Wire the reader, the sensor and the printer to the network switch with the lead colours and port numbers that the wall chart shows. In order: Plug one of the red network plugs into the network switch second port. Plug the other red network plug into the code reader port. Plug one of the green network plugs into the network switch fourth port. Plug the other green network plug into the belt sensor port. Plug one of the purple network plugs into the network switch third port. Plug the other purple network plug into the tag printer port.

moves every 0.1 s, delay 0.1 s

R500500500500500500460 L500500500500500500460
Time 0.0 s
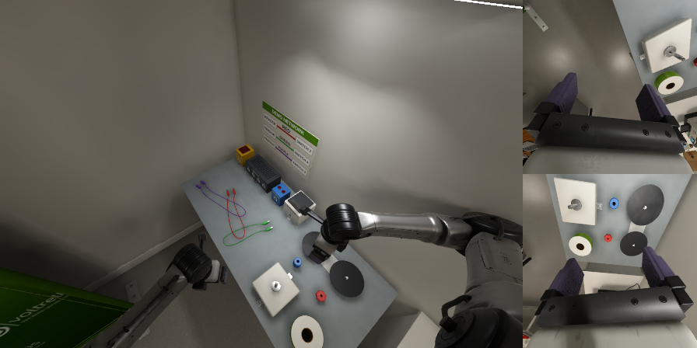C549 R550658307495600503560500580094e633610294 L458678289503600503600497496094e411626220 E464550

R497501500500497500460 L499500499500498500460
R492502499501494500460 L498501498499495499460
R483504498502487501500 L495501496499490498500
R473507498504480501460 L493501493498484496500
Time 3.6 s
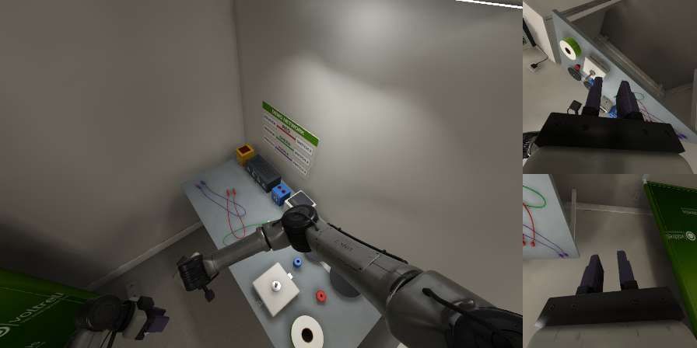C549 R434687298457586528445500416025e530626309 L426683261556583496433548556025e406638181 E464550

hold
hold
hold
B502500497
B509500491
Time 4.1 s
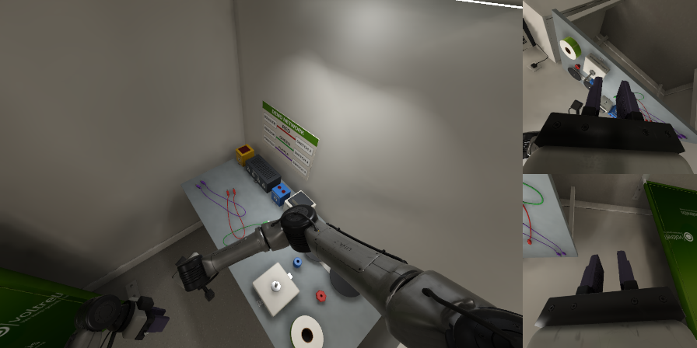C549 R434687298457586528446500416025e529625309 L427683261556583496433548557025e406638181 E464550

B519500481
B529500471
B538501461
B546503453
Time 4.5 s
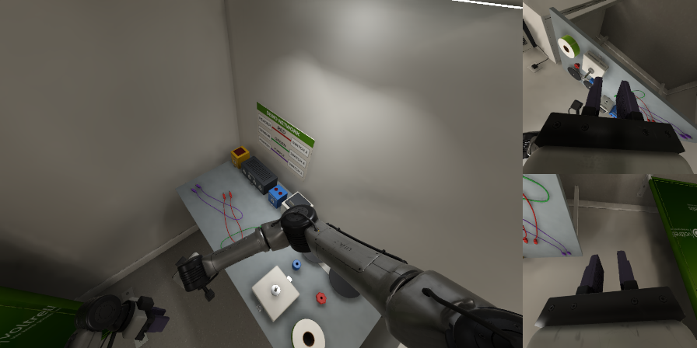C549 R434687298457586528445500416025e530625310 L427683260556583496433548557025e404638185 E464550

B554504446
B560506440
B565510435
B569514431
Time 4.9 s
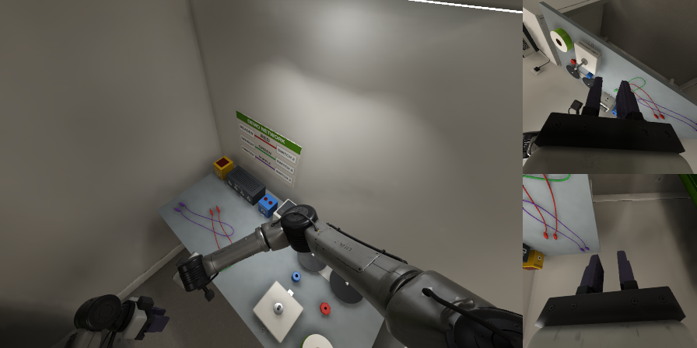C549 R434687299457586528445500416025e529625311 L427683261556583496433548557025e403638186 E464550

B570518429
B569521428
B567524430
L501500500 B563527433
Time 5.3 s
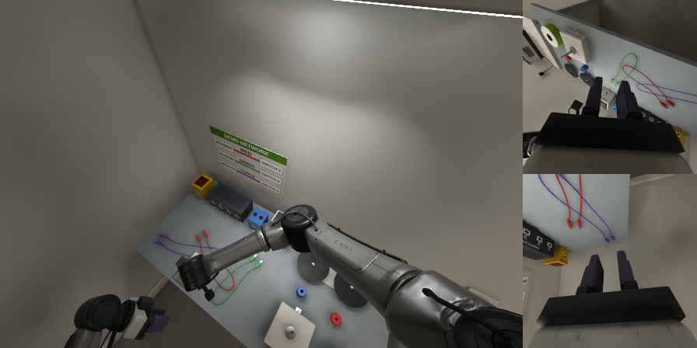C549 R434686298457586528445500416025e529625310 L426683261556583496433548557025e403638186 E464550

B557528436
B551528441
B544526448
B537524455
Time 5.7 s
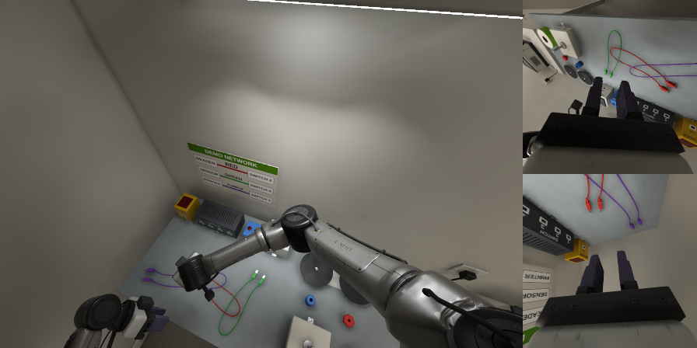C549 R434687299457586528445500416025e529626309 L427683261556583496433548557025e404638184 E464550

B528521464
B520516473
R501501498 B513510483
hold
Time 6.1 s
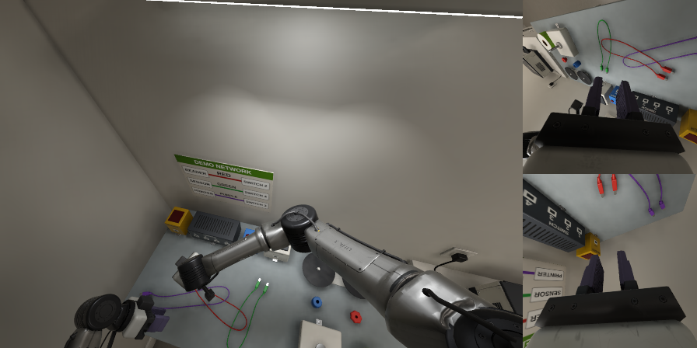C549 R434687298456586528445500416025e529625309 L426683261556583496433548557025e406638182 E464550

hold
hold
hold
hold
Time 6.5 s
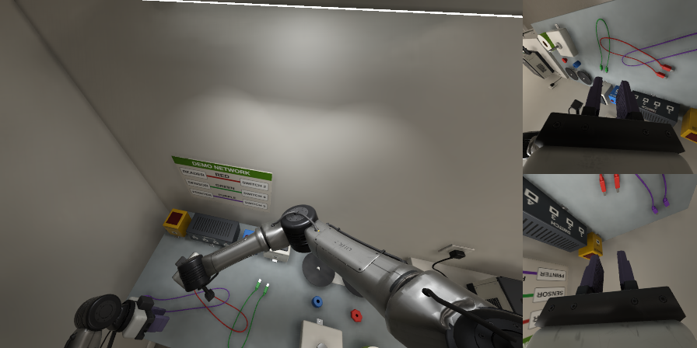C549 R434687298457586528445500416025e529626308 L427683261556583496433548557025e406638181 E464550

hold
hold
hold
R500501500 L500501500
R500506500e500506500 L500506500e500506500
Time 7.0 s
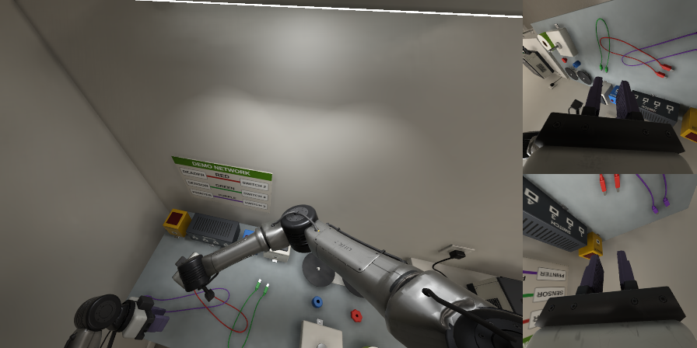C549 R434687298457586528445500416025e529626308 L427683261556583496433548557025e406638181 E464550

R500513500e500513500 L500513500e500513500
R500519499e500519500 L501519500e500520500
R500523500e500522499 L500523500e500522500
R500527500e500524498 L500527500e501523500
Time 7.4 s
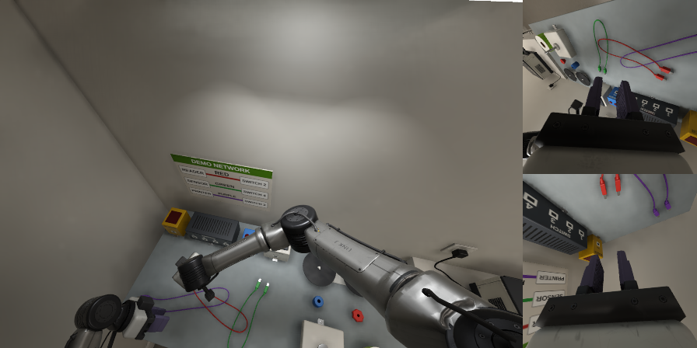C549 R434687298457586528445500416025e529627308 L427684261556583496433548557025e406640181 E464550

R500527500e500523498 L500526500e501523500
R500524499e500522499 L500524500e501523500
R500521500e500522500 L500522500e500522500
R500519500e501521501 L500520500e499521500
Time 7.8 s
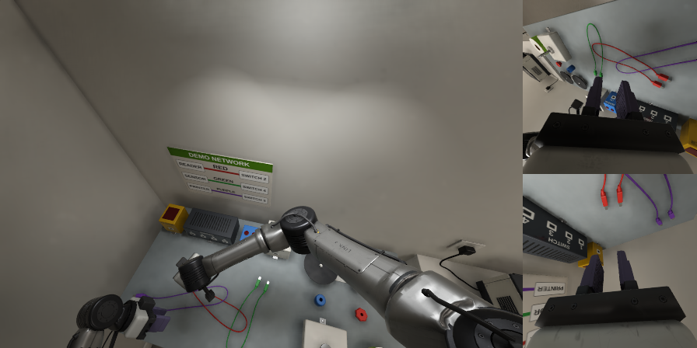C549 R434689298457586528445500416025e529627308 L426685261556583496433548557025e407640181 E464550

R501521500e500521501 L500520500e499521500
R500521500e500521500 L500521500e500522500
R500522500e500522500 L500522500e500522500
R500522500e500522500 L500522500e500522500
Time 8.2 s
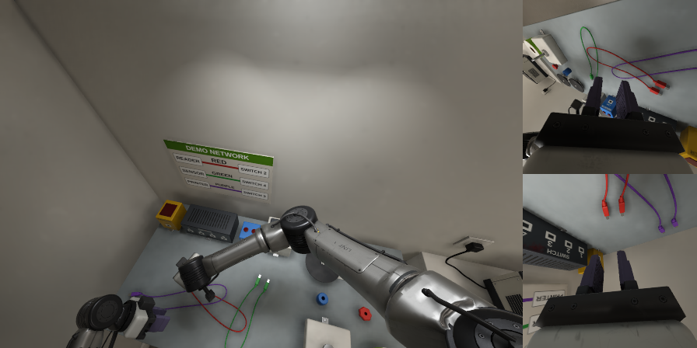C549 R434688298457586528445500416025e529627308 L427685261556583496433548557025e407640181 E464550

R500523500e500522500 L500522500e500522500
R500521500e500522500 L500521500e500522500
R500521500e500522500 L500522500e500522500
R500521500e500522500 L500521500e500522500
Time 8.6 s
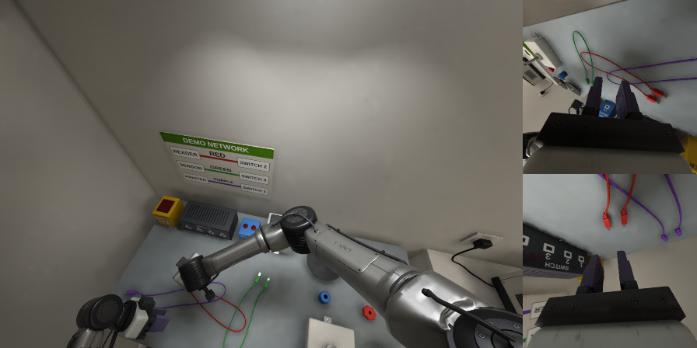C549 R434688298457586528445500416025e529627308 L427685261556583496433548557025e407640181 E464550

R500517500e500520502 L500517500e499520499
R500511500e501515502 L500511500e498516499
hold
hold
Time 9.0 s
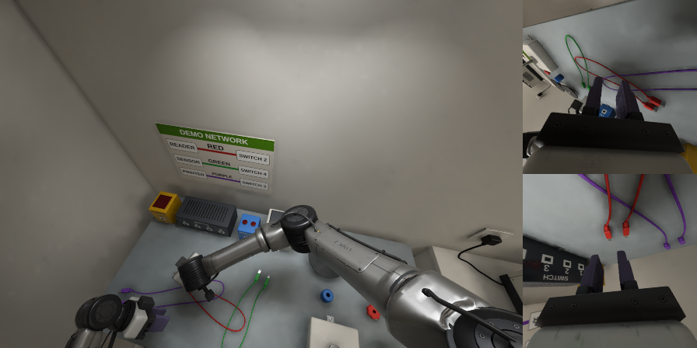C549 R434686298457586528445500416025e529626309 L427683261556583496433548557025e406638181 E464550

hold
hold
hold
R503501502 L501501503501496501500
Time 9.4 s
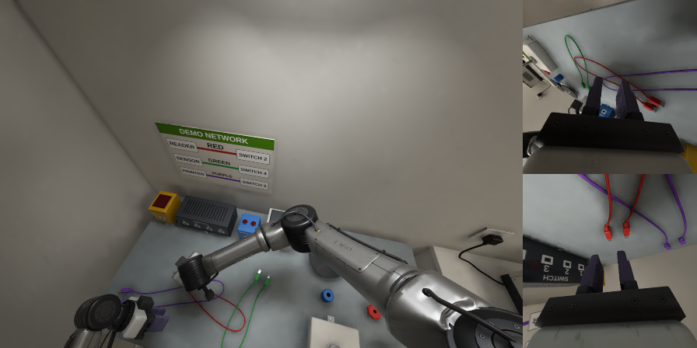C549 R434687298457586528445500416025e529626308 L427683261556583496433548557025e406638181 E464550

R508500505500501500500 L501501508502491502500
R516499511 L503502515504483503500
R523498515500502500500 L504503521506476504500
R529498521500503499500 L505503525506472505500
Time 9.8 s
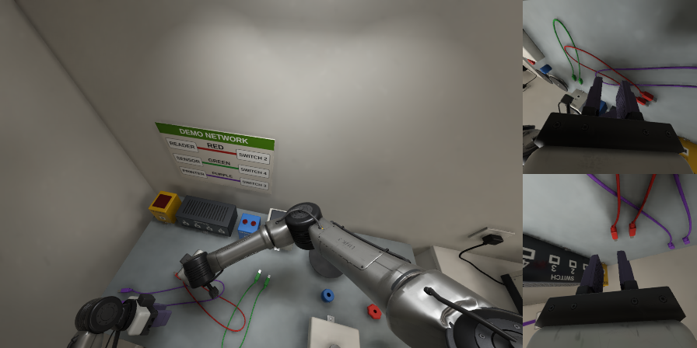C549 R440686302457586529444500417025e535625312 L427684266552585513420542543025e408641179 E464550

R534498523499504499500 L504503526506471506500
R536498526499504499500 L503503526505471507500
R537497526500503500500 L503503525505471508500
R536497525500503500500 L502503525504471509500
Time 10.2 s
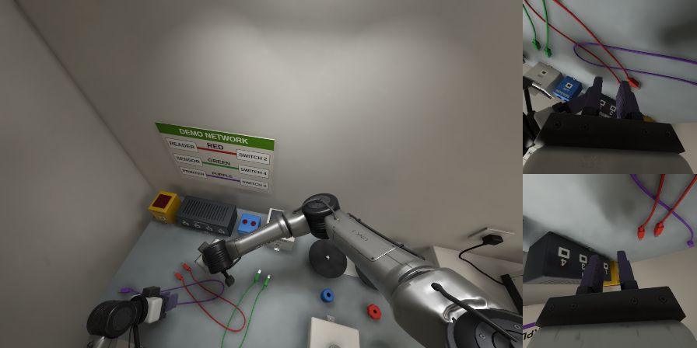C549 R454685312459586530440500420025e549622318 L429685277533587537406532509025e414645178 E464550

R534498523500503499500 L502504525503471509500
R528498520500503499500 L502504525502471509500
R522498516500502500500 L501505524501471509500
R516499511 L500505523500471509500
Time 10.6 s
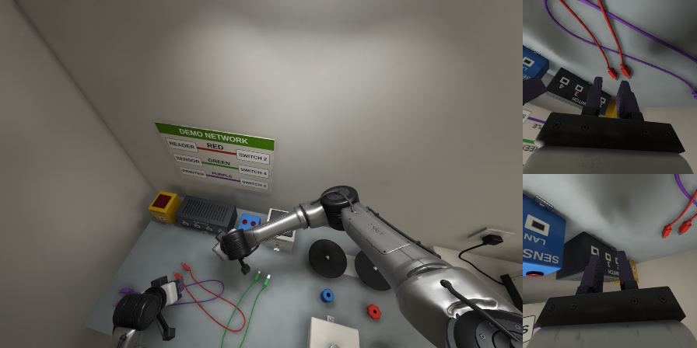C549 R466684320461586532437500422025e560619322 L429687287504588547407520470025e424652184 E464550

R510500507499501500500 L500505523500471510500
R504500503 L499507523498470510500
R501500502 L499508522497471509500
L498510522497473508500
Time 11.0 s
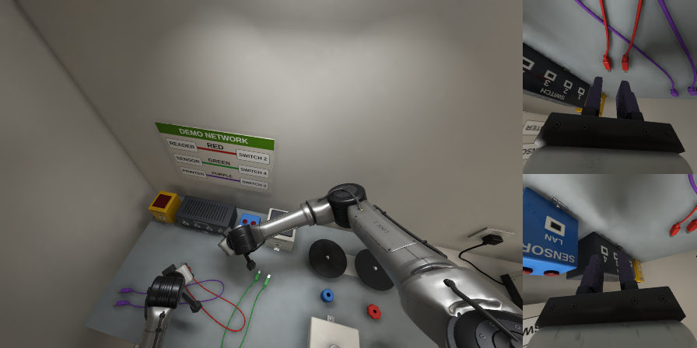C549 R469684322461587531436499423025e563618322 L429689297474587541425509434025e437655196 E464550

L496511521496476508500
L495512516497482506500
L495511510498489503500
L496508504
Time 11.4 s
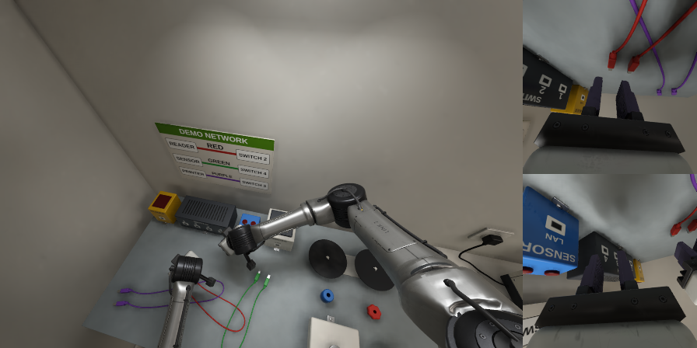C549 R469684323461587532436500423025e563618322 L427694303458586529445501417025e446654208 E464550

hold
L500500500
hold
hold
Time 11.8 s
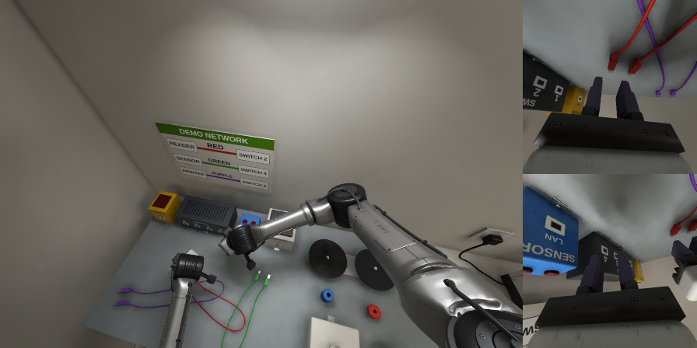C549 R469684322461587532436500423025e563618322 L427695304458586528445501416025e446654209 E464550

hold
L495504503
L490508506499499501500
L485512509499498501500
L484514510500498500500
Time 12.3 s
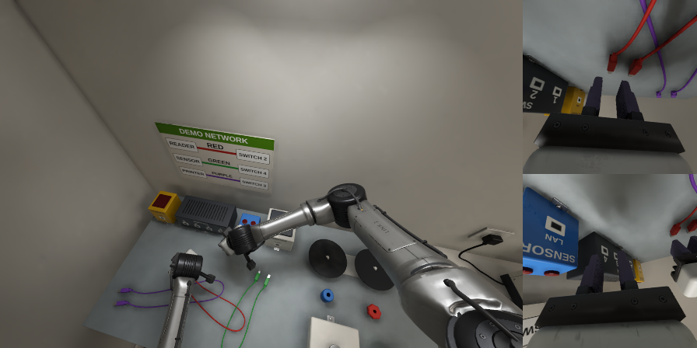C549 R469684322461587532436500423025e563618322 L424697305457586527446499416025e445652212 E464550

L485515509
L487515507500499500500
L491513505
L494510504
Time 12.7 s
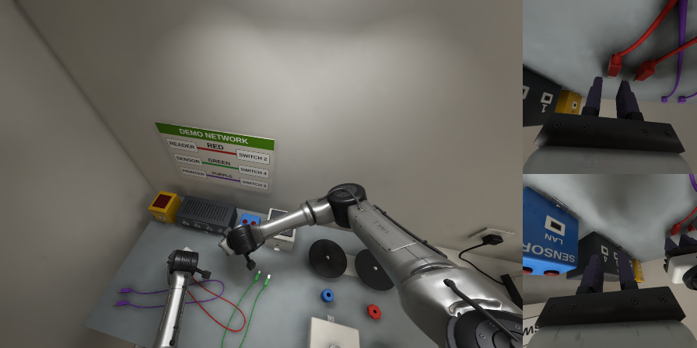C549 R469684322461587532436500423025e563618322 L418703309456586526448499415025e445649217 E464550

L497507502
L498504501500500500475
hold
hold
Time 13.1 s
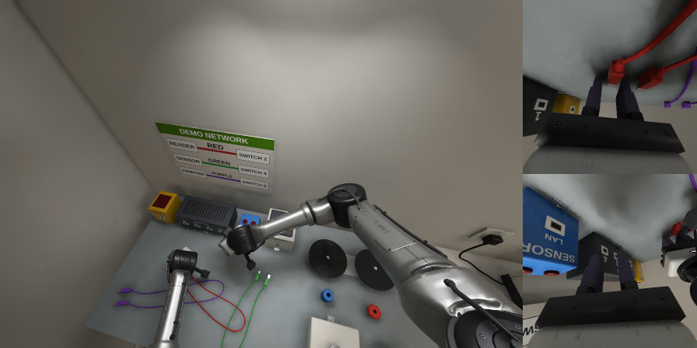C549 R469684322461587532436500423025e563618322 L417706310456586526448499415025e445649218 E464550

L500500500
hold
hold
hold
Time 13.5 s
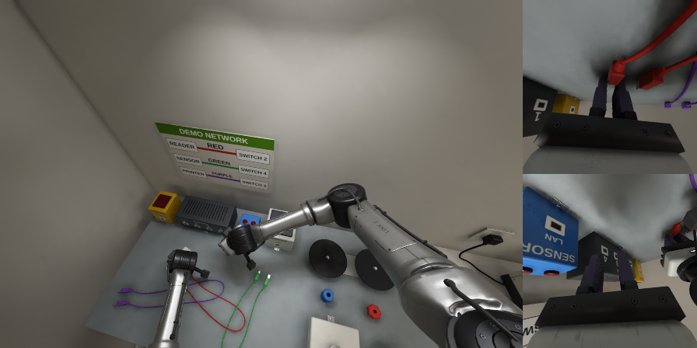C549 R469684322461587531436500423025e563618322 L417706310456586526448499415008e445649218 E464550

hold
R500500499 L500499500
R497499497498500502500 L500495500501500500500
R492497493495499505500 L501488500502500499500
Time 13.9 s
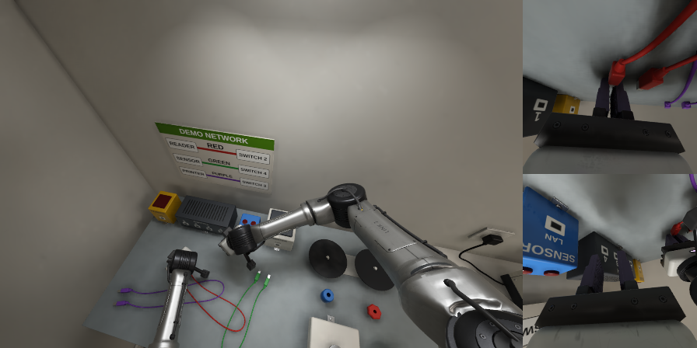C549 R469684322461587531436499423025e563618322 L417705310456586526448499415007e445649218 E464550

R485494488489499509500 L502479500506501496500
R479492483484498513500 L504472500511501493500
R475491479481498515500 L507470499517502490500
R473490477480498516500 L509471499521502487500e493512468
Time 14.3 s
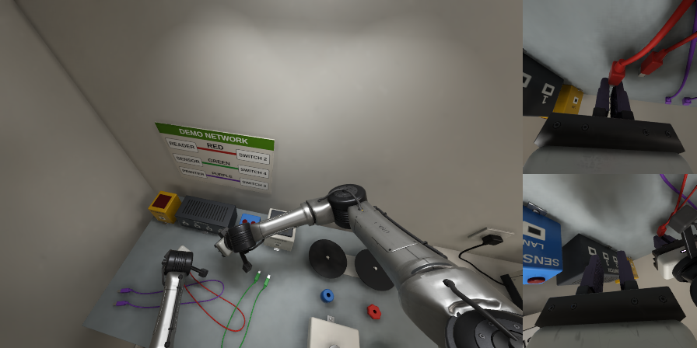C549 R462681317448584516439477424025e563620321 L418696310462585536447513416007e443652210 E464550

R471490476480498517500 L510473498524503484500
R470491477480498517500 L510475499525503483500
R471493479481499515500 L510479499524503484500
R473495482484499513500 L510483499522503486500
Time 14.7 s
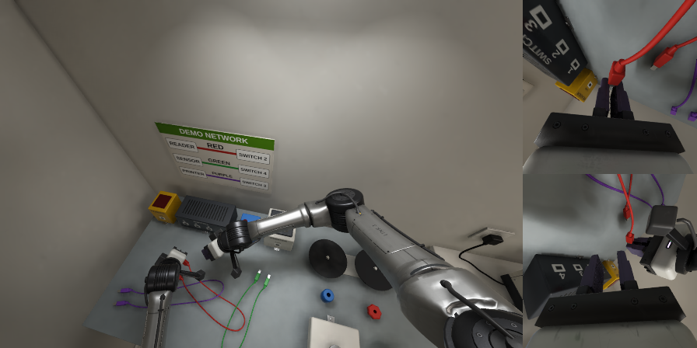C549 R450677307430571492451443434025e560622320 L423685309482574564452550428007e442657197 E464550

R479499487489499509500 L507488499516502489500
R485502492494499505500 L504492499510501493500
R493503497 L502496500505501496500
R498501499 L501499500
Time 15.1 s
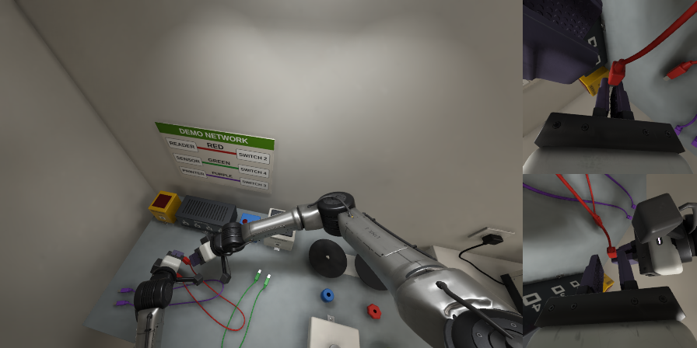C549 R442677302423561482458430442025e555623318 L425680309493561579458570442007e442658192 E464550

hold
R500500500
R499501500
R496504499499500500500
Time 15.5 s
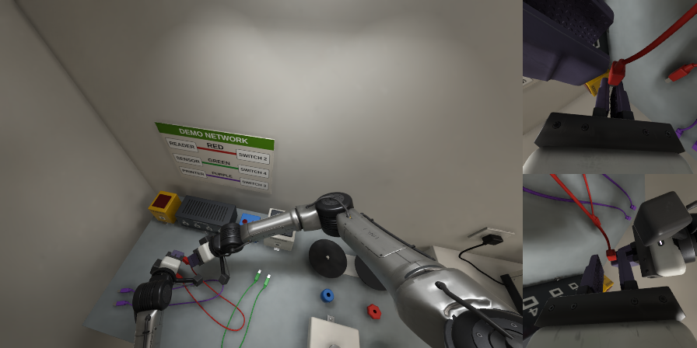C549 R442678302423561482458430442025e555624318 L425681309494561579458570442007e442658192 E464550

R492507497
R488509496 L500500500
R487509496
R489509497
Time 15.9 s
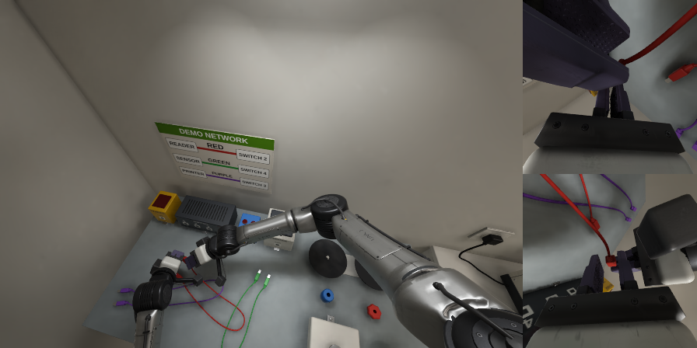C549 R437681301423561481458429443025e550625316 L425681309494561579458570442007e442658192 E464550

R491507498
R494505499
R496503499
hold
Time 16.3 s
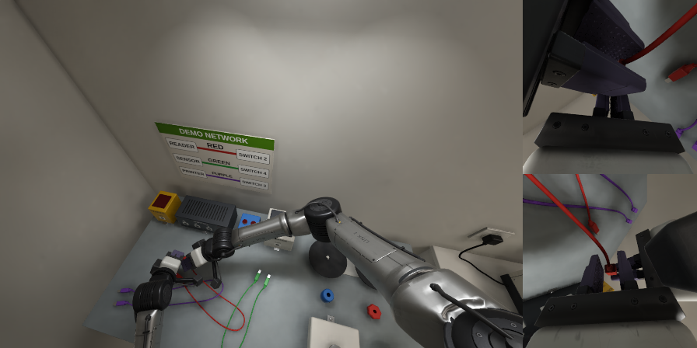C549 R435683300423561481458429443025e546626315 L425681309494561579458570442007e442658192 E464550

hold
hold
R500500500499500500475
hold
hold
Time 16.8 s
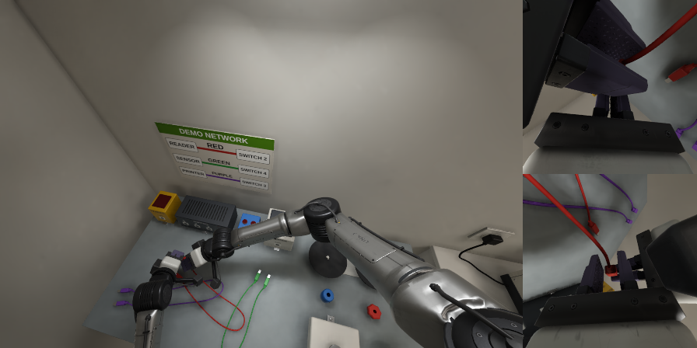C549 R435683300423561481458429443025e546626315 L425681309494561579458570442007e442658192 E464550

hold
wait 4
L500500500500500500518
hold
hold
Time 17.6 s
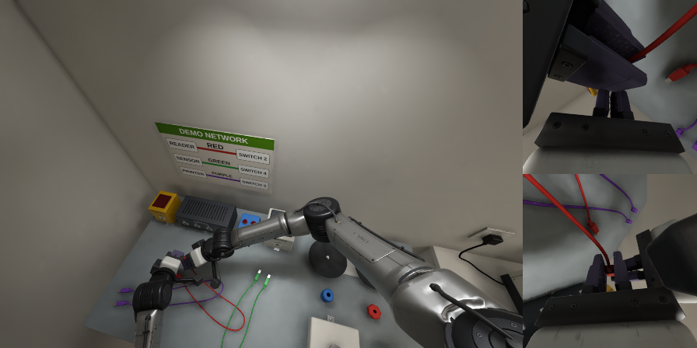C549 R434683300423561481458429443015e546626315 L425681309494561579458570442007e442658192 E464550

hold
hold
hold
hold
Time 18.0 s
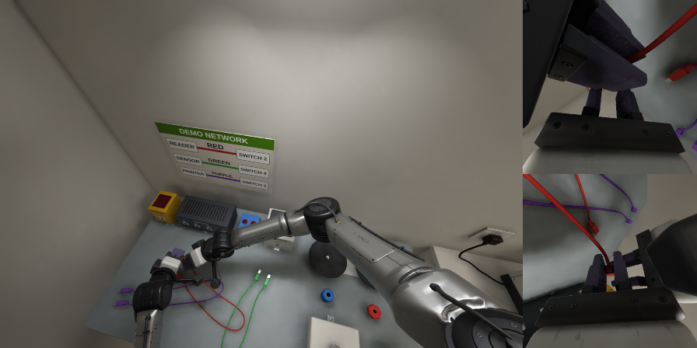C549 R434683300423561481458429443015e546625315 L425681309494561579458570442025e442658192 E464550

hold
L497497498
L492491495
R500500500 L489485486500501501500
L491479473498503502500
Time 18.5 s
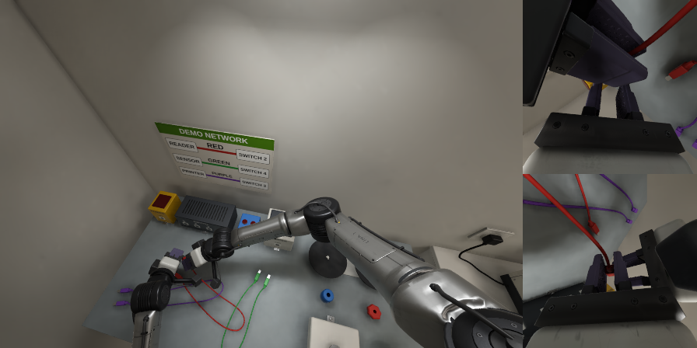C549 R435683300423561481458429443015e546625315 L423678307494561579458570442025e439658189 E464550

L503482460496507503500
L519489451494510504500
L532496446493512505500e491499452
L537499445493513506500e493497451
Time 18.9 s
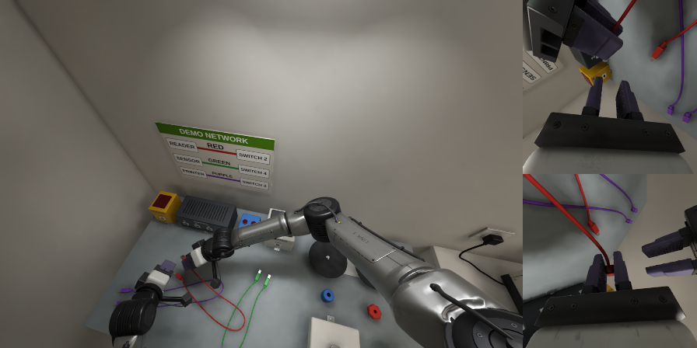C549 R434683300423561480458429443015e546625315 L426672290499566575449564443025e434658173 E464550

L536499447494513506500e495495454
L534500450494512505500e497494458
L528500460495509504500e498494467
L520500472497507503500
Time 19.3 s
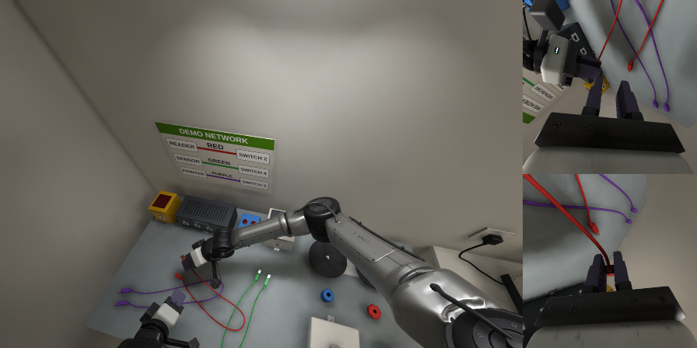C549 R435683300423561480458429443015e546625315 L441671269505572569435555448025e433655156 E464550

L511500485498504502500
L505500494499502501500
hold
hold
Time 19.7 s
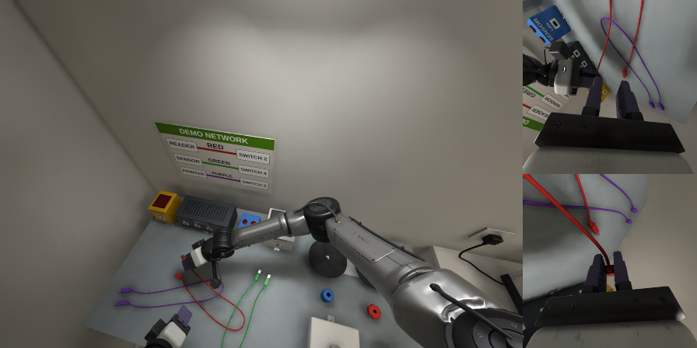C549 R435683300423561481458429443015e546625315 L445671263507574567431552450025e433655153 E464550

hold
B500500505
B500500517
B500500535
B500500552
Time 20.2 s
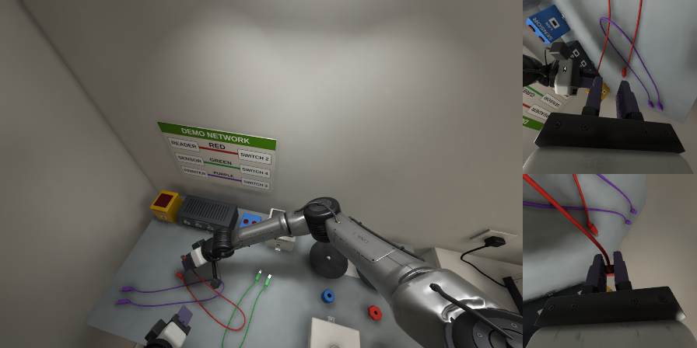C549 R435683300423561481458429443015e544626315 L445671263507574567431552450025e433655151 E464550

B500499563
B500499566
B500500563
B500501554
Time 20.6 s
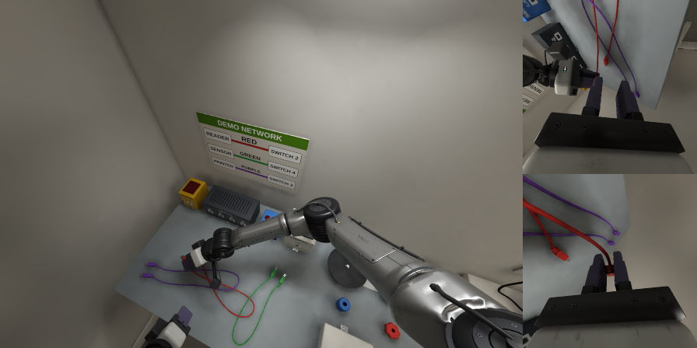C549 R435683300423561481458429443015e543626315 L445671263507574567431552450025e433655151 E464550

B500500539
B500500520
hold
hold
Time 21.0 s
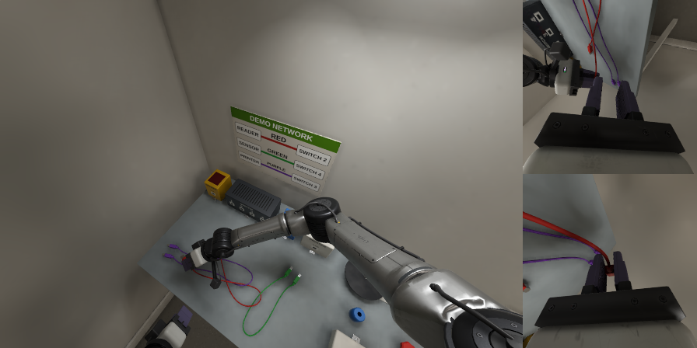C549 R435683300423561481458429443015e546626315 L445671263507574567431552450025e432655153 E464550

hold
hold
L500498500
L500495500
